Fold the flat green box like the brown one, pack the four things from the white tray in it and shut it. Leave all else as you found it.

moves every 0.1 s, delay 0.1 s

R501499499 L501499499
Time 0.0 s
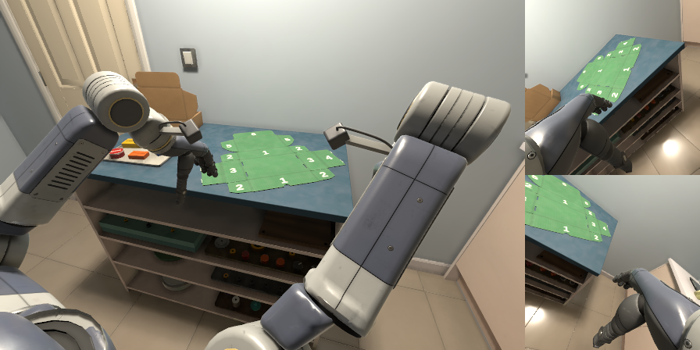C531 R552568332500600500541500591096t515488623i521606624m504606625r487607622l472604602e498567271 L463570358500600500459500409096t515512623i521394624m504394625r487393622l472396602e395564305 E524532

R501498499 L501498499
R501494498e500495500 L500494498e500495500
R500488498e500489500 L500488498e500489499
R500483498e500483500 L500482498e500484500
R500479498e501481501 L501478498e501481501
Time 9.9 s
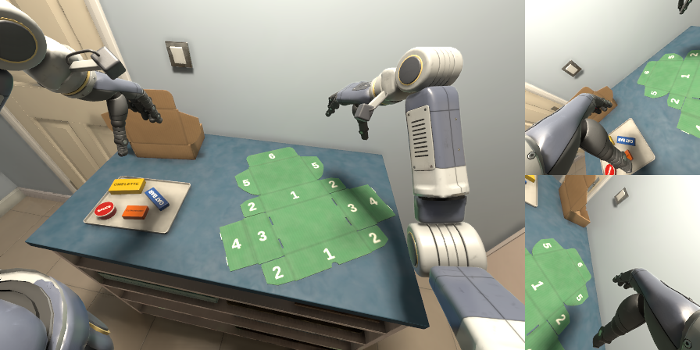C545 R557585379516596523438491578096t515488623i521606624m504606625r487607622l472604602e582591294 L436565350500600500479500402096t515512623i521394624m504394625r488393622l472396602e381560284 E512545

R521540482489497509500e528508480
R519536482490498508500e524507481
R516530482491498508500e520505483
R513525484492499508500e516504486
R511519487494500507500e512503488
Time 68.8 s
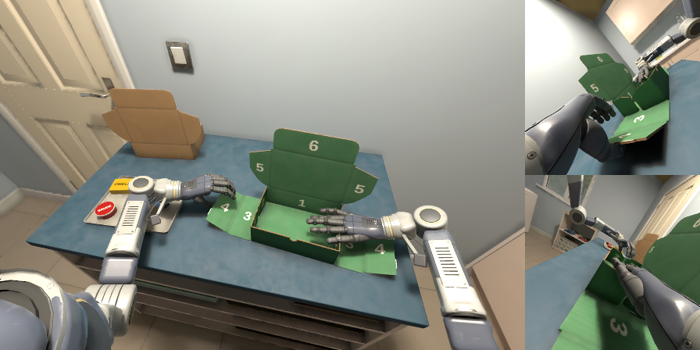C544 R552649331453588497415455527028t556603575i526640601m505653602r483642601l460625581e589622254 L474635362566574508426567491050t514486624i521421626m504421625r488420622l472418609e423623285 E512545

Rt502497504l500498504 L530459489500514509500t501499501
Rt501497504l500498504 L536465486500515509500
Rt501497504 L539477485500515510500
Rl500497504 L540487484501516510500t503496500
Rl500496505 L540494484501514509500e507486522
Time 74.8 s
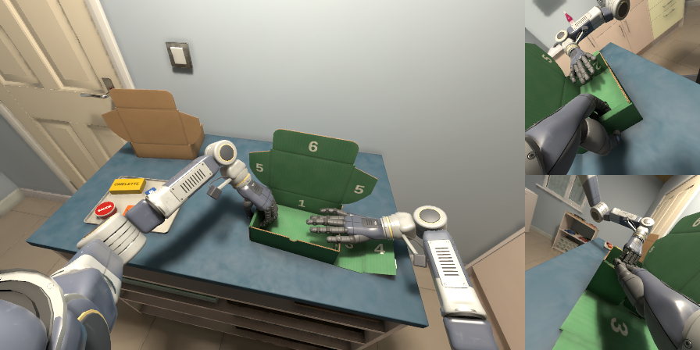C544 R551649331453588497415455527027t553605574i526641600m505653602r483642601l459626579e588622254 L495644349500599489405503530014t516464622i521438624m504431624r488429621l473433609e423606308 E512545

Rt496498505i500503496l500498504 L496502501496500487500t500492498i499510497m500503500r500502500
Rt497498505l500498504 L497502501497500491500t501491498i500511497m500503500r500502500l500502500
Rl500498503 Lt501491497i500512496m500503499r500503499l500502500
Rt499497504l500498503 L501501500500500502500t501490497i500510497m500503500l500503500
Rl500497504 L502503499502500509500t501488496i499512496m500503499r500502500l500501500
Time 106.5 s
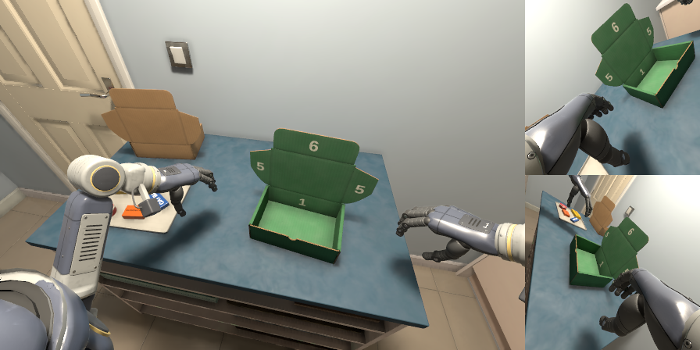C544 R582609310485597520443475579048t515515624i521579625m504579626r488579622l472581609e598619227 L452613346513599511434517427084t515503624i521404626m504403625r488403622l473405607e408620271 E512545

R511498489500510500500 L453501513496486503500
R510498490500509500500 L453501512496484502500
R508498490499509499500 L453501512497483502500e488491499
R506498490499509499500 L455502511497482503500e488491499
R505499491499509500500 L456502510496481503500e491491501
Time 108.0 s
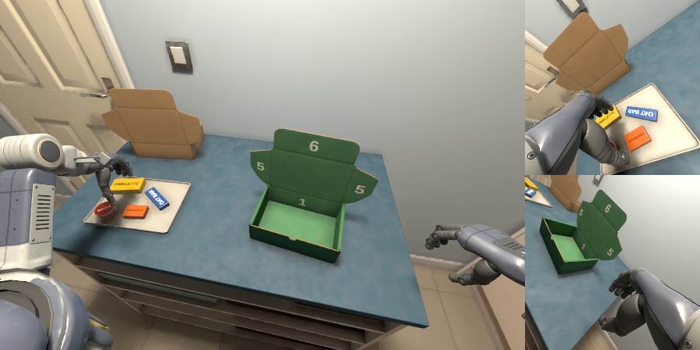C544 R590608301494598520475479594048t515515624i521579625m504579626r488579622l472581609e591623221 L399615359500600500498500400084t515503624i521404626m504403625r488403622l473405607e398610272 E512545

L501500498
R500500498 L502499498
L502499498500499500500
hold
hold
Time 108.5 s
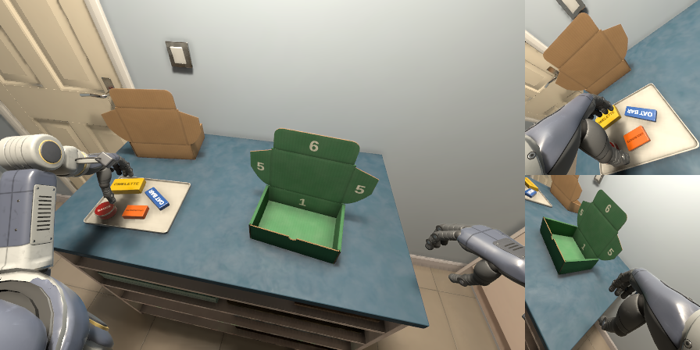C544 R590608301494598520474479594048t515515624i521579625m504579626r488579622l472581609e591623221 L400615359500600500499500400084t515503624i521404626m504403625r488403622l473405607e398611272 E512545

hold
L500513498
L500526498500501500500
L501531498
L501529497
L501518498
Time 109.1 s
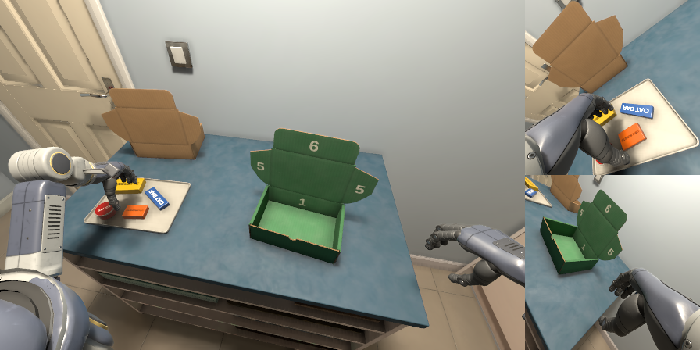C544 R590608301494598520474479594048t515515624i521579625m504579626r488579622l472581609e591623221 L400626359500600499498499400084t515503624i521404626m504403625r488403622l473405607e404617268 E512545

L500505499501500500500
hold
hold
hold
L500518500500501500500t500496500i500504500m500504500r500504500l500505502e504504494
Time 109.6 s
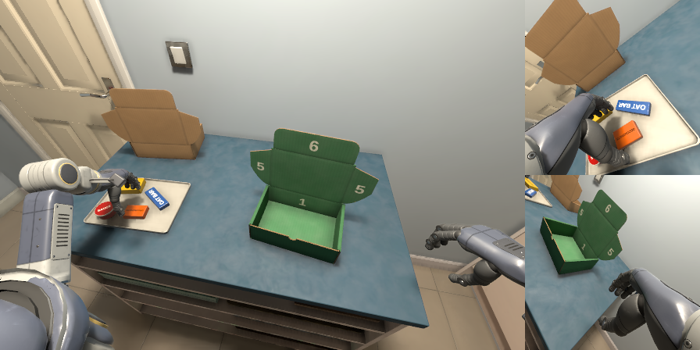C544 R590608301494598520474479594048t515515624i521579625m504579626r488579622l472581609e591623221 L400629359500600500498500400084t515503624i521404626m504403625r488403622l473405607e405618267 E512545

L500535500500502500500t500495500m500505500l500506502
L500536499i500504500m500505500r500505500l500505502
L500528499t500496500i500504500m500505500r500505500l500505500
L500516499t500496500i500504500m500505500r500505500l499504500
Lt500496500i500504500m500505500r500505500l499503500
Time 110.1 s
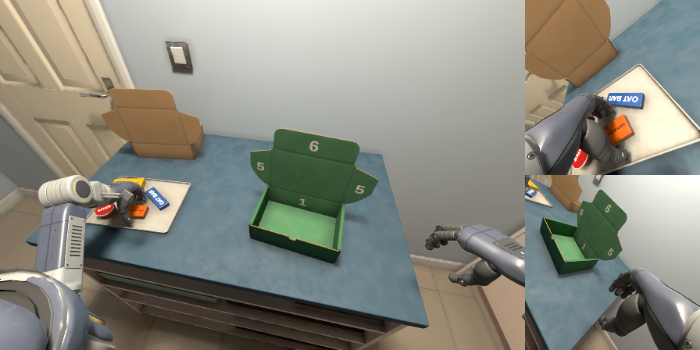C544 R590608301494598520474479594048t515515624i521579625m504579626r488579622l472581609e591623221 L400644359500600500496500400072t515497624i521410625m504410625r488409622l473414610e411623263 E512545

L500500499t500496500i500505500m500505500r500505500l499504500
Lt500496500i500505500m500505500r500505500l500505500
Lt500496500i500505500m500505500r500505500
Lt500496500i500505500m500505500r500505500l500504500
Lt500496500i500505500m500505500r500505500l500504500
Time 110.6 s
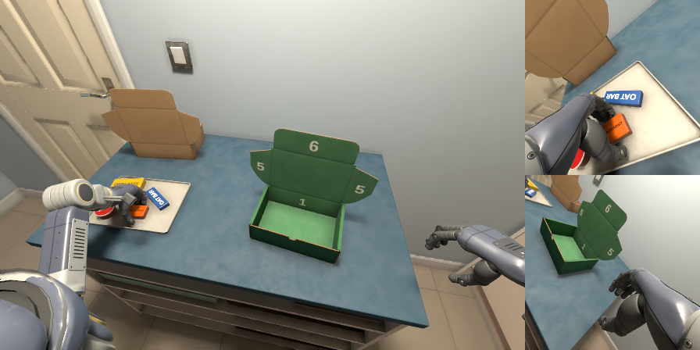C544 R590608301494598520474479594048t515515624i521579625m504579626r488579622l472581609e591623221 L400645359500600500496500400058t515491624i521417625m504418625r488417622l472420609e411623263 E512545

Lt500496500i500505500m500505500r500505500l500504500
Lt500496500i500505500m500505500r500505500l500504500
Lt500495500i500505500m500505500r500505500l500504500
Lt500495500i500505500m500505500r500505500l500505500
Lt500495500i500505500m500505500r500505500l500505500
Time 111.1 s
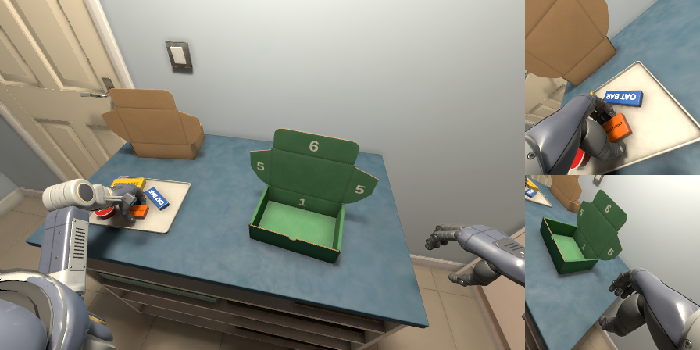C544 R590608301494598520474479594048t515515624i521579625m504579626r488579622l472581609e591623221 L400645359500600500496500400044t515484624i521425626m504426625r488425622l472427609e411623263 E512545

Lt500495500i500505500m500505500r500505500l500505500
Lt500499500i500501500m500501500r500506500l500502500
Lt500494499i500502499m500501499r500502500
Lt501489498i500504499m500502499
L500498499t500486498i500505499r500502499
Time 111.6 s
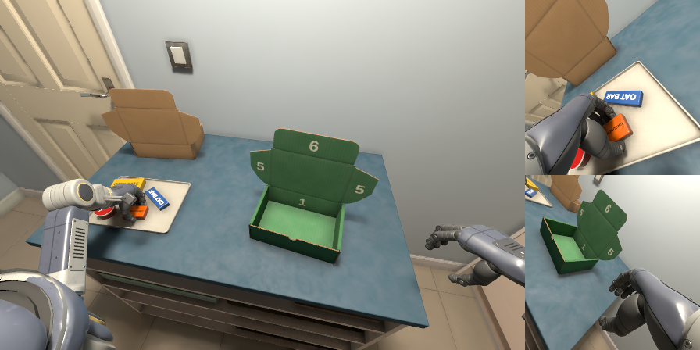C544 R590608301494598520474479594048t515515624i521579625m504579626r488579622l472581609e591623221 L400645359500600500496500400040t515483625i521428625m504428625r488430622l472431609e411623263 E512545

L500489499m500503499
L500478499i500507499m500504499l500501500
L500468499r500502499
L501464499500501500500
L504472499500502500500t499487498e486488508
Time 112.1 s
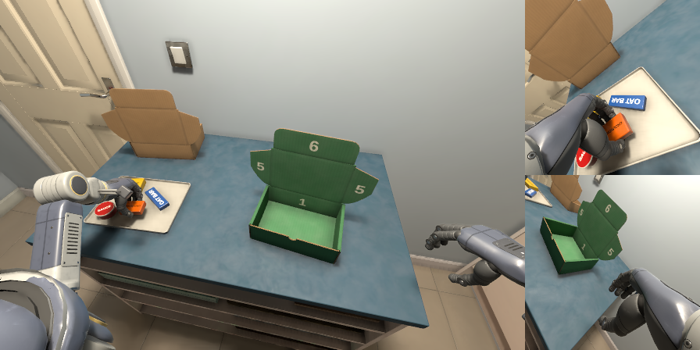C544 R590608301494598520474479594048t515515624i521579625m504579626r488579622l472581609e591623221 L400633359500600500495500400038t516482624i521428625m504429625r487430621l473432609e406619266 E512545

L508484499500504500500e491492504
L513490498500508500500
L519491497500511500500
L524492497500513499500
L529493497500515499500
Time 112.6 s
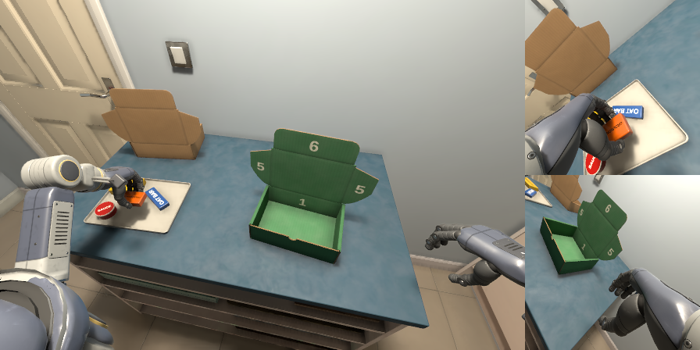C544 R590608301494598520474479594048t515515624i521579625m504579626r488579622l472581609e591623221 L408626358500600500479500402038t515482624i521428625m504429625r487429621l473432609e403616268 E512545

L532493496500517500500
L533494496500518500500
L534495496500518500500e498496508
L535496496500518500500e498496509
L535496496500518500500e499496510
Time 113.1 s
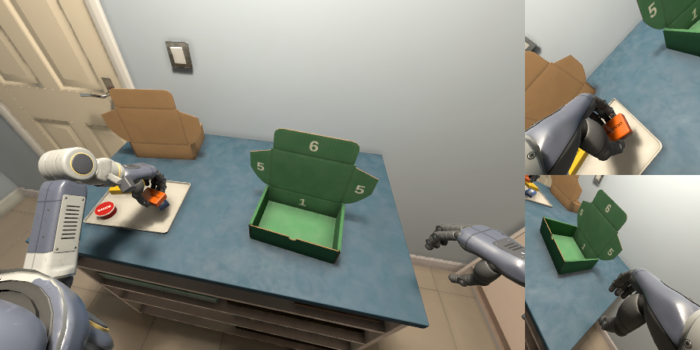C544 R590608301494598520474479594048t515515624i521579625m504579626r488579622l472581609e591623221 L425624357500600500451500413038t515482624i521428625m504429625r487429621l473432609e403615273 E512545

L535497496500518500500
L536497495500518499500
L537497495500518499500
L537497495500519500500
L538498495500519500500
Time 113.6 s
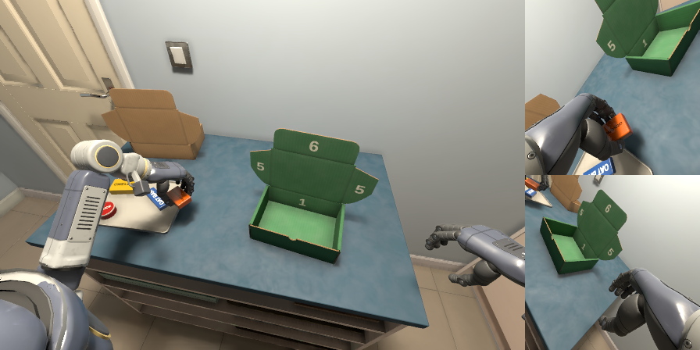C544 R590608301494598520474479594048t515515624i521579625m504579626r488579622l472581609e591623221 L445622355500600500424500435038t515482624i521428625m504429625r487429621l473432609e404613280 E512545

L540498495500518500500
L542498495500518499500e505493520
L543498494500518499500t498487498r501501500
L544499493500517500500
L544499493500516500500
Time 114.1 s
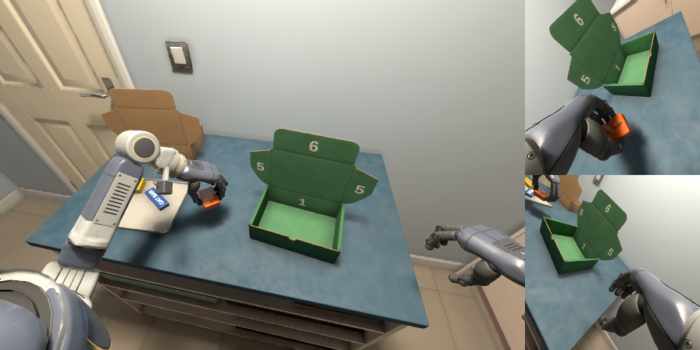C544 R590608301494598520474479594048t515515624i521579625m504579626r488579622l472581609e591623220 L467622352500600500406500465038t514482624i521428625m504429625r488429622l473432609e408610292 E512545

L543499493500515499500
L543499493500515499500
R500499498 L543499492501514500500t501487498e516491523
L544500492501513500500
L545501491500514499500
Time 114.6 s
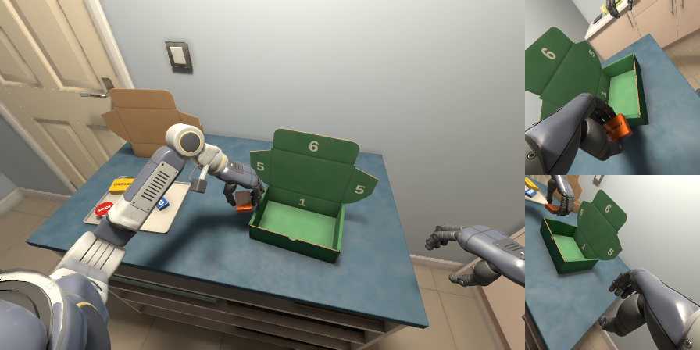C544 R590608301494598520474479594048t515515624i521579625m504579626r488579622l472581609e591623220 L491622348499600500400499492038t514482624i521429625m504429625r488429622l473432609e418606304 E512545

L547500491500514499500
L547500490500513500500
L548501490500513500500e531488521
L549502490501514499500e534487520
L550502489501514499500e538488517
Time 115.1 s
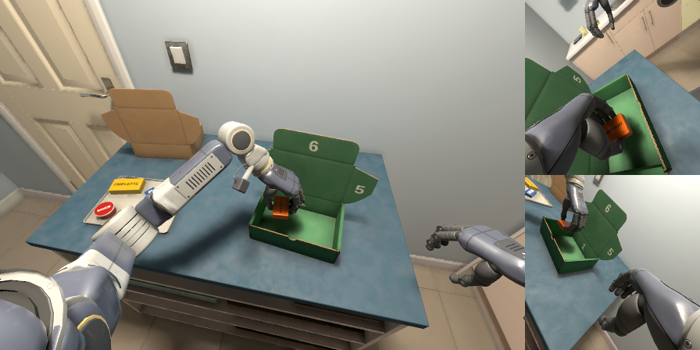C544 R590608301494598520474479594048t515515624i521579625m504579626r488579622l472581609e591623220 L520623343499600500402500521038t514482624i521429625m504429625r488429622l473432609e435600316 E512545

L547502489500512499500e538488514
L528500493500507499500e524493507
L508500497
hold
hold
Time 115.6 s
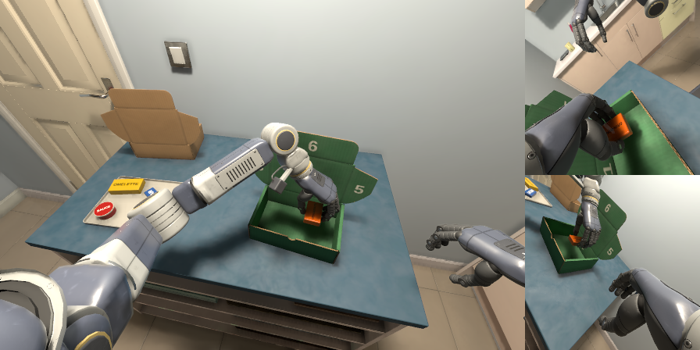C544 R590608301494598520474479594048t515515624i521579625m504579626r488579622l472581609e591623220 L534623340500600500406500533038t514482624i521429625m504429625r488429622l473432609e445597319 E512545

L498499500500500500500
hold
L500510500
L499529500
L499541500t502487498r499502500
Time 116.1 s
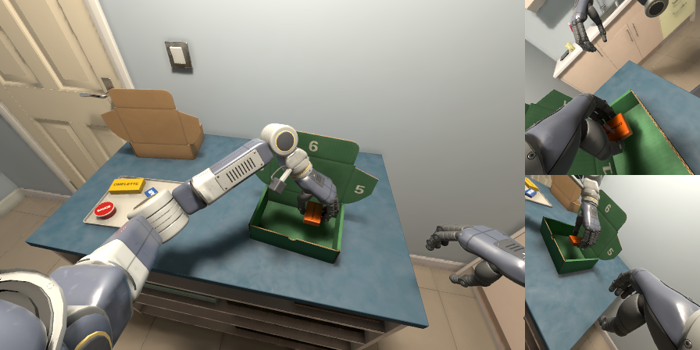C544 R590608301494598520474479594048t515515624i521579625m504579626r488579622l472581609e591623220 L534629340500600500406500533038t514482624i521429625m504429625r488429622l473432609e445600318 E512545

L499541500
L499533499e499511492
L499522499
L498511499
L499503499
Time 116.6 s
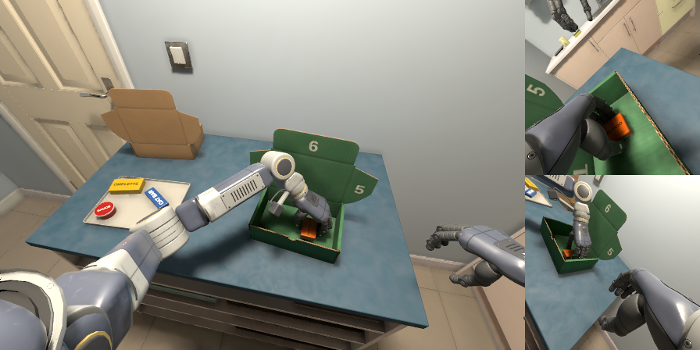C544 R590608301494598520474479594048t515515624i521579625m504579626r488579622l472581609e591623220 L534645341500600500406500533038t516482625i521428625m504429625r487429622l473432609e445605314 E512545

hold
Lt500487498r501502499
hold
hold
hold
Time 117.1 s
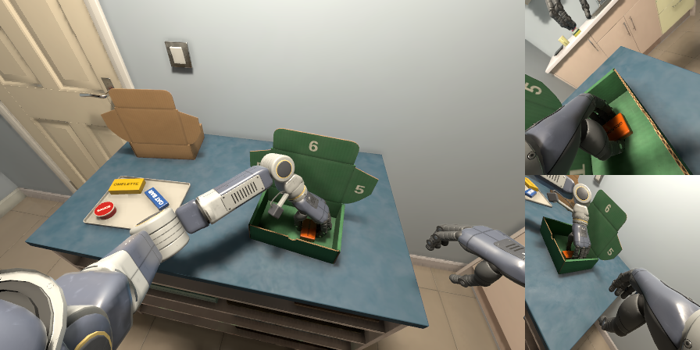C544 R590608301494598520474479594048t515515624i521579625m504579626r488579622l472581609e591623220 L534645341500600500406500533038t515482625i521428625m504429625r488429621l473432609e445605314 E512545

L498499500
hold
L498499499
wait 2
Lt499490498i500505499m500503499r500501500
Lt500497500i500502500m500501500r500501500
Lt500501500i500499500m500499500r500499500l500499500
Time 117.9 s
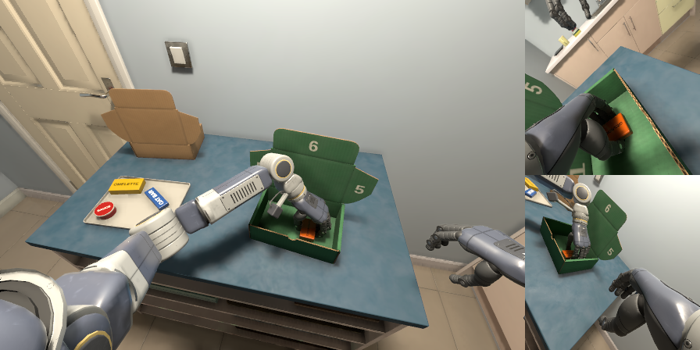C544 R590608301494598520474479594048t515515624i521579625m504579626r488579622l472581609e591623220 L533645341500600500406500533039t515483624i521428626m504429625r488429622l473432609e444605314 E512545

Lt500502500i500498500m500498500r500498500l500497500
Lt500503500i500496500m500496500r500496500l500496500
Lt500504500i500496500m500495500r500495500l500495500
Lt500510500i500488500m500488500r500487500l500482500
Lt500511500i500486500m500486500r500486500l500482500
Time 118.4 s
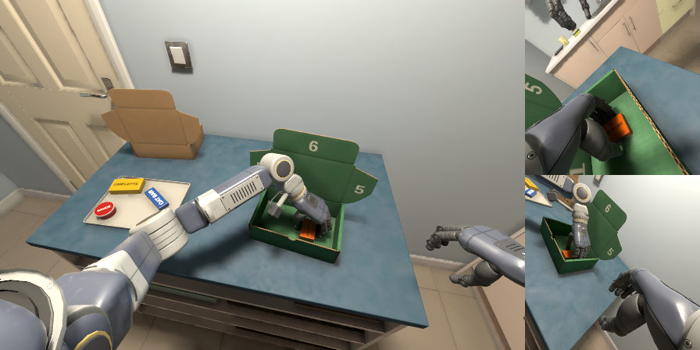C544 R590608301494598520474479594048t515515624i521579625m504579626r488579622l472581609e591623220 L533645341500600500406500533052t515489625i521421626m504421626r488422622l472423610e445605314 E512545

Lr500488500
Ll500495499
Lt500501500l500497499
hold
L499496500
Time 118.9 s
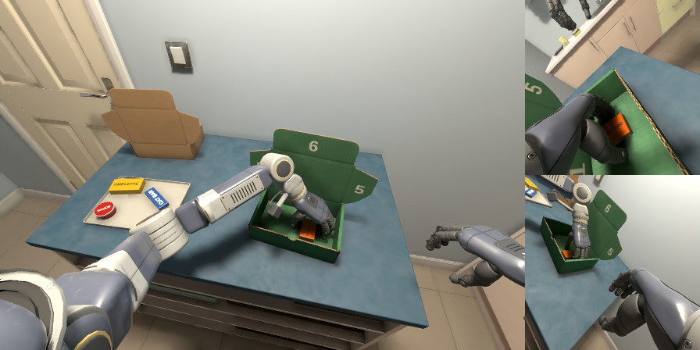C544 R590608301494598520474479594048t515515624i521579625m504579626r488579622l472581609e591623220 L533645341500600500406500533071t515497625i521411626m504411626r488410622l472408608e445605314 E512545

L499481500
L499464499
L499452499
L498451499e501478514
L495466499500499500500e498484510
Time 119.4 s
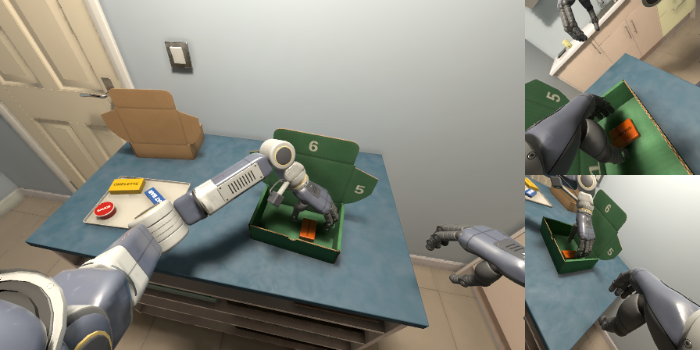C544 R590608301494598520474479594048t515515624i521579625m504579626r488579622l472581609e591623220 L533626341500600500406500533071t515497625i521411626m504411626r488410622l472408608e445598319 E512545

L489485500500498500500
L477495502500497500500
L465498505500495500500
L453499506500493500500
L447499506500493500500e463509483
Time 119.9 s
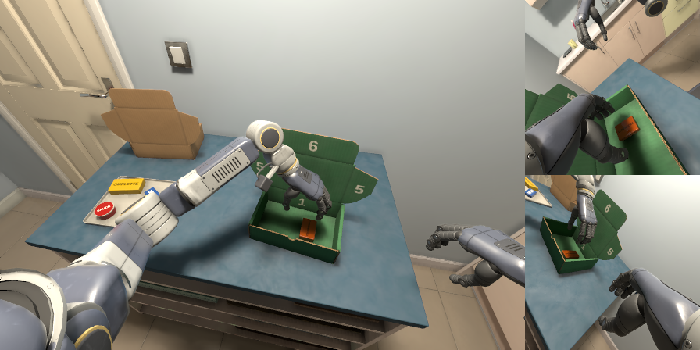C544 R590608301494598520474479594048t515515624i521579625m504579626r488579622l472581609e591623220 L519622343500600500403500525071t515497625i521411626m504411626r488410622l472408608e434600315 E512545

L444499506500492500500e463508481
L444500506499492500500e466508479
L445500507499492500500
L445499507500491501500
L446500506500491501500
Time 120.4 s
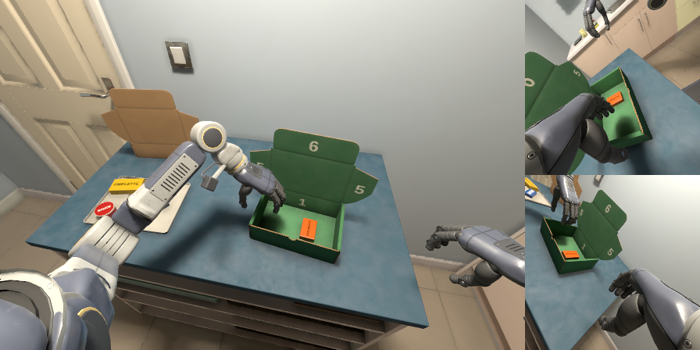C544 R590608301494598520474479594048t515515624i521579625m504579626r488579622l472581609e591623220 L489622347500600500400500509071t515497625i521411626m504411626r488410622l472408608e416605303 E512545

L447500505500491501500
L448500505500491500500e478502479
L448500506500490500500
L449500506500490501500
L450501505500490501500
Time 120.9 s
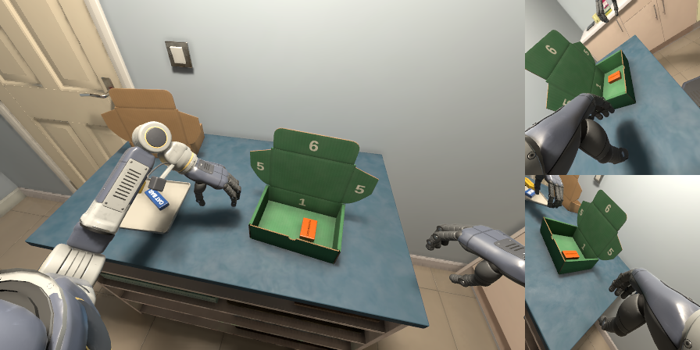C544 R590608301494598520475479594048t515515624i521579625m504579626r488579622l472581609e591623220 L463622350501600500400501493071t515497625i521411626m504411626r488410622l472408608e405607291 E512545

L450501505500489500500
L450502504500489500500e487497483
L450502504500488501500e487496485
L449502505500488501500e489496487
L450503505500487500500e490496488
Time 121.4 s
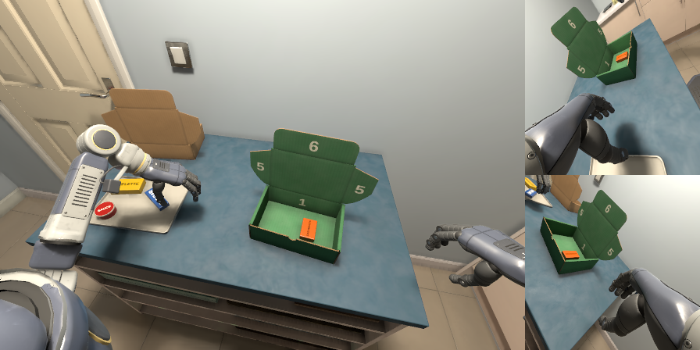C544 R590608301494598520474479594048t515515624i521579625m504579626r488579622l472581609e591623220 L435623353500600500404500472071t515497625i521411626m504411626r488410622l472408608e399607282 E512545

L450503504500487500500
L450503504500487501500
L450504504500486501500
L450504504500485500500
L450504504500485500500e491491494
